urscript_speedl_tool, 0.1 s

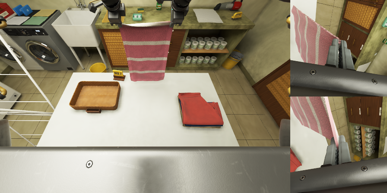R 143 277 633, 0 83 56, -1 -56 83, 3. L -135 272 625, -1 82 57, 0 -57 82, 4. Base. Head 0 58. Camera 789, 0 85 53, 100 0 0

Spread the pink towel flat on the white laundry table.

speedl(in_tool([-0.002, -0.081, 0.055, 0.07, -0.04, -0.01]), a=5) # right
rq_move(255) # right
speedl(in_tool([0.004, -0.076, 0.053, 0.06, 0.06, 0.01]), a=5) # left
rq_move(255) # left
set_base([0.000, 0.000, 0.00])
set_head([0.00, 0.00])
